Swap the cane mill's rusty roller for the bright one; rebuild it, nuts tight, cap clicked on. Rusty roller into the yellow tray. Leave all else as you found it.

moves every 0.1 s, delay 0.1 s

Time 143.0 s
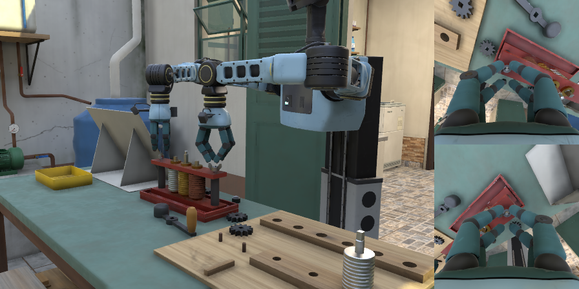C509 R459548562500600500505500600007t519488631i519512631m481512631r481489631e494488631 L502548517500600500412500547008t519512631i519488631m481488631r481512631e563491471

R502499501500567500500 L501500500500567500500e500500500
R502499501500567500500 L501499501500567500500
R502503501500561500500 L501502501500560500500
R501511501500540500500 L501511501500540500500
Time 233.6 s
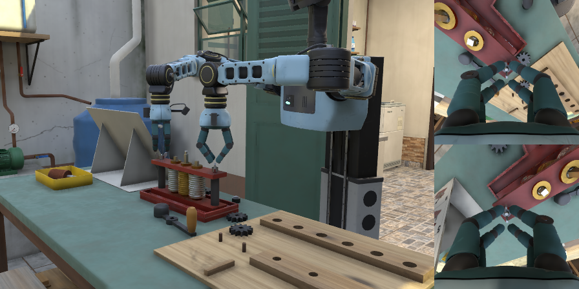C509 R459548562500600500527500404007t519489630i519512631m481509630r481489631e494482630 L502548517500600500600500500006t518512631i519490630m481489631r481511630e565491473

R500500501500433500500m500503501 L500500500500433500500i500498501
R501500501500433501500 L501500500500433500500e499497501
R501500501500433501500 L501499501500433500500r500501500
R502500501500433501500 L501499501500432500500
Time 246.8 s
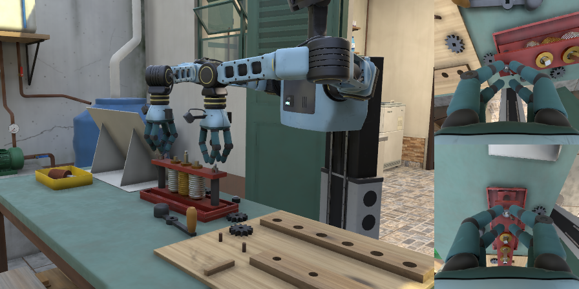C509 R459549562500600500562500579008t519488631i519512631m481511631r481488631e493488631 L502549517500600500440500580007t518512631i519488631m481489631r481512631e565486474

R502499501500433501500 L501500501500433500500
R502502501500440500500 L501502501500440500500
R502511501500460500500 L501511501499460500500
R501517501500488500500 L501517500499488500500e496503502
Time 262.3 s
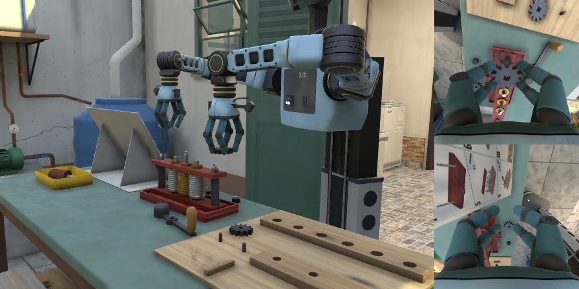C509 R461534604500600500573500569020t519482631i519518631m481518631r481482631e499484671 L506541516500600500441500419033t519524630i519476630m481476631r481525630e569480473

L455501544500493501500
L460503541500494501500
L465503536
L473502528500497501500
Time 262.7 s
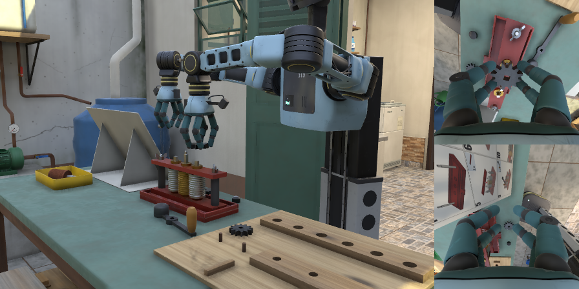C509 R461535604500600500573500569020t519482631i519518631m481518631r481482631e499484671 L489540531501600499448500415033t519524630i519476630m481476631r481525630e551480487

L480502520
L489501511
hold
hold
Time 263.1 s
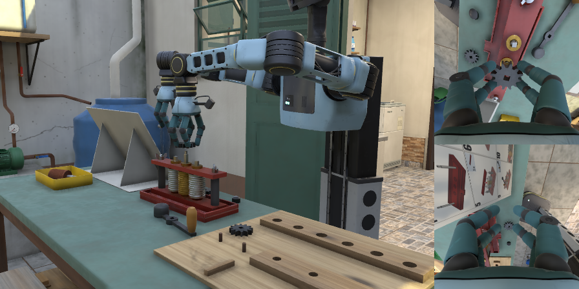C509 R461535604500600500573500569020t519482631i519518631m481518631r481482631e499484671 L481541539501600499450500413033t519524630i519476630m481476631r481525630e544481497

hold
L501499500501500501500
L501499500
hold
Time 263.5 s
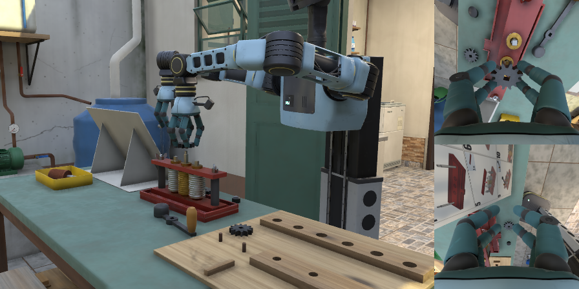C509 R461534604500600500573500569020t519482631i519518631m481518631r481482631e499484671 L481542540500600500450500413033t519524630i519476630m481476631r481525630e544481497

L502500499
L503503498i501520493m501521492
L503507498
L503511498
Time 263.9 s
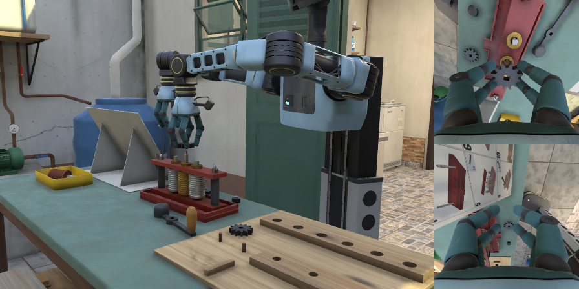C509 R461535604500600500573500569020t519482631i519518631m481518631r481482631e499484671 L480542540500600500450500413033t519524630i519476630m481476630r481525630e544481496

L503512499500501500500
L502513499
L502513500
L502513500
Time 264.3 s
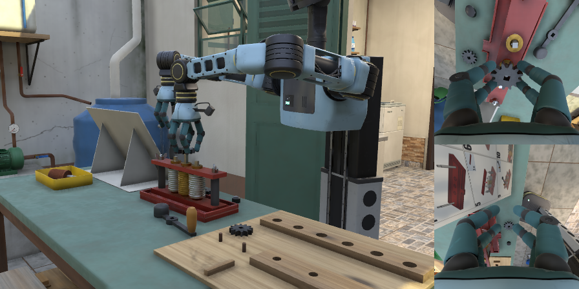C509 R461535604500600500573500569020t519482631i519518631m481518631r481482631e499484671 L481546539500600500449500414033t519524630i519476630m481476630r481525630e544483496

L501512500
L501512500
L501512500
L502508500
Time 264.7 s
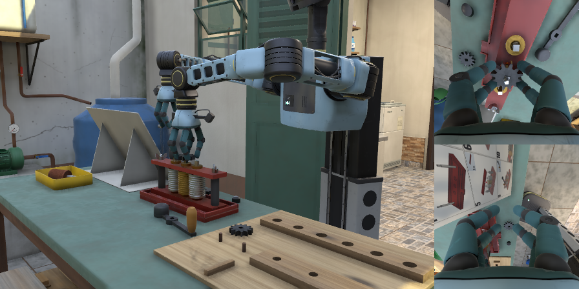C509 R461534604500600500573500569020t519482631i519518631m481518631r481482631e499484671 L481551539500600500449500414033t520524630i519476630m481476630r481525630e544485496

hold
L501500500
hold
hold
hold
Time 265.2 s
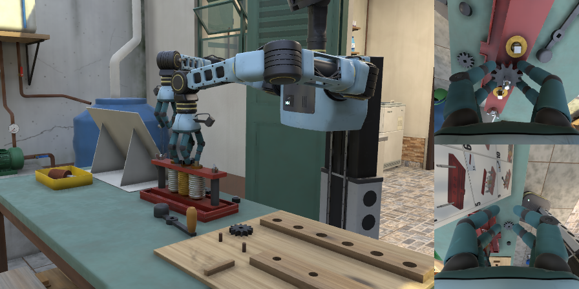C509 R461534604500600500573500569020t519482631i519518631m481518631r481482631e499484671 L481553539500600500449500414033t520524630i519476630m481476630r481525630e543486496

Lt499491498i501515496m501516495r501484496
L501499500t500497500i500505499m500506499r500495499
Lt500501500i500499500m500499500r500501500
L501497500t500503500i500497500m500497500r500503500
L502488499500499500500t500504500i500496500m500495500r500505500
L503475498500498500500t499510500i500490500m500490500r500510500
L507461491500496500500t499509500m500490500r500509500
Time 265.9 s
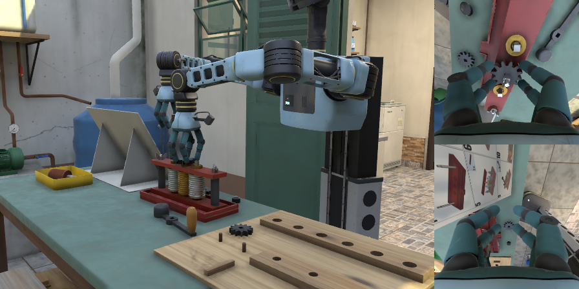C509 R461535604500600500573500569020t519482631i519518631m481518631r481482631e499484671 L481551539500600500450500414042t520529630i519471631m481471631r481529631e543486496

L513455482500493500500t499506500i500494500m500494500r500505500
L521461467500489500500e524479476
L529475455500486500500
L533493447500484500500
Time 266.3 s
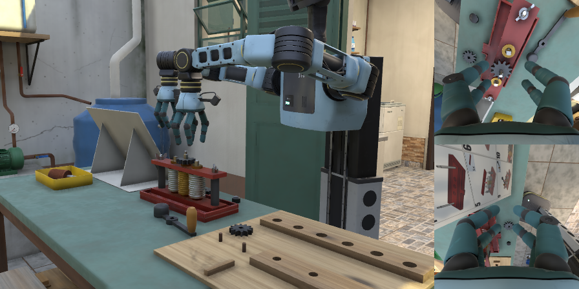C509 R461535604500600500573500569020t519482631i519518631m481518631r481482631e499484671 L485537532499600500458500409056t519536630i519464631m481464631r481536631e548479491

L535506445500483499500
L535516446500482499500
L534523447500482499500
L533528449500481499500
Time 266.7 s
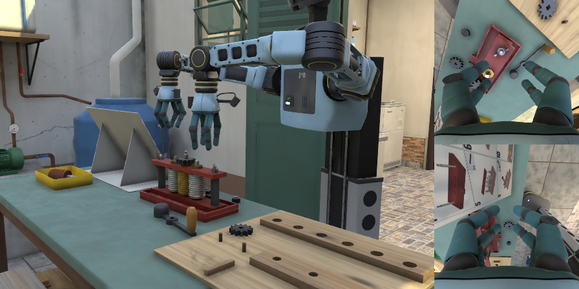C509 R461534604500600500573500569020t519482631i519518631m481518631r481482631e499484671 L497539513499600500478500402056t519536630i519464631m481464631r481536631e563479477

L532532451500481499500
L531535453500482499500
L529538455499483499500
L528542458499483499500
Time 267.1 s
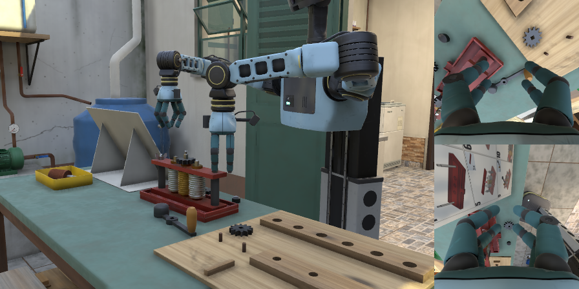C509 R461534604500600500573500569020t519482631i519518631m481518631r481482631e499484671 L508551495500600501501501400057t519536630i519464631m481464631r481536631e577485468

L525544461499484500500e526516491
L522544468500487500500e519514494
L517542474499490500500e513512496
L512537483499493500500e503509499
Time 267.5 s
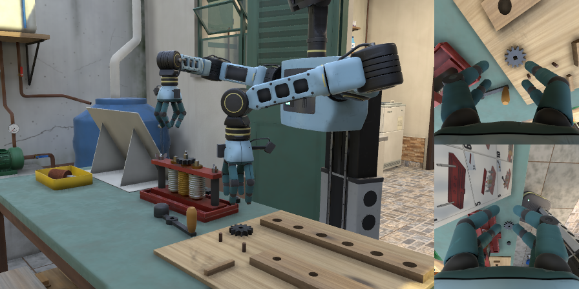C509 R461534604500600500573500569020t519482631i519518631m481518631r481482631e499484671 L516567482500600501519501402057t519536630i519464631m481464631r481536631e587491464

L507530491499495500500e498508500
L503518497
L502507500500498500500
hold
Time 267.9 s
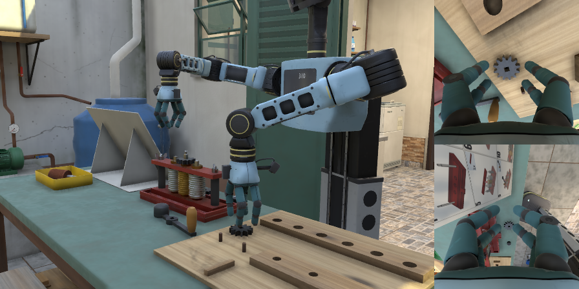C509 R461534604500600500573500569020t519482631i519518631m481518631r481482631e499485671 L518576478500600500524500403057t519536630i519464631m481464631r481536631e589494464

hold
hold
L499508499
L498516499
L499520499
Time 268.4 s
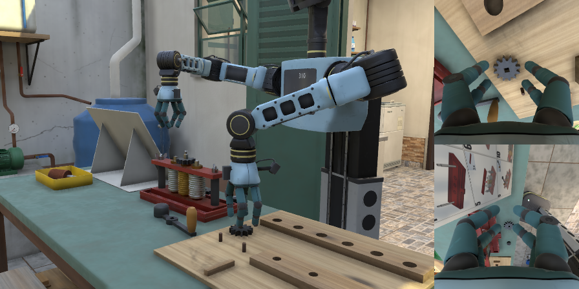C509 R461534604500600500573500569020t519482631i519518631m481518631r481482631e499485671 L518577478500600500525500403057t519536630i519464631m481464631r481536631e588494464

L500517500
L501510500
hold
hold
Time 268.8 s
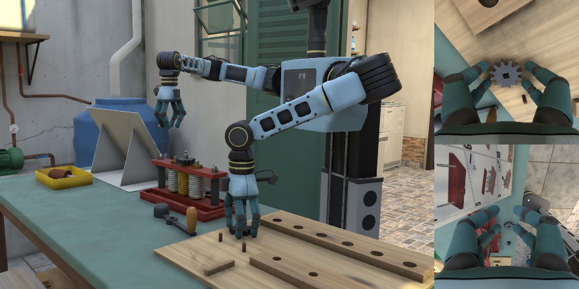C509 R461534604500600500573500569020t519482631i519518631m481518631r481482631e499485671 L518583478500600500525500403057t519536630i519464631m481464631r481536631e586496464

Lt500500501
Lm500500501r500500501
Lt500494501i500506501m500506501r500494501
Lt500488500i500512500m500512500r500488500
L501500500t500488500i500512500r500488500
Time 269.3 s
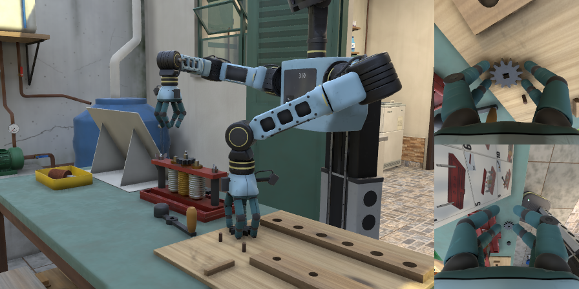C509 R461534604500600500573500569020t519482631i519518631m481518631r481482631e499485671 L518583478500600500525500403051t519534632i519467631m481466631r481534631e586496464

Lt500496499i500506499m500507499r500494499
Lt500492497i500514496m500514496r500486496
L501500501t500486495i500523492m500523492r500478492
Lt500484495i500524492m500524492r500476492
Lt500485496
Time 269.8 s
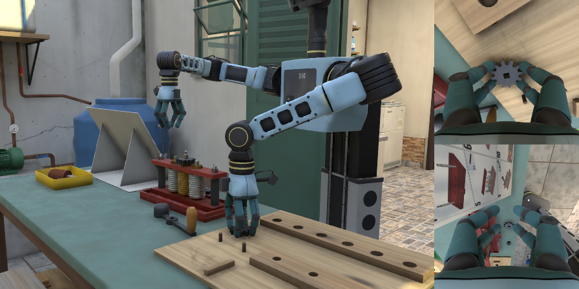C509 R461535604500600500573500569020t519482631i519518631m481518631r481482631e499485671 L518583478500600500525500403036t519527630i519475630m481473631r481526631e586496464

Lt500491498i500515496m500516496r500485496
hold
L501497501500501500500
L501486501500503500500
L500471502500505500500
L498456505500510500500
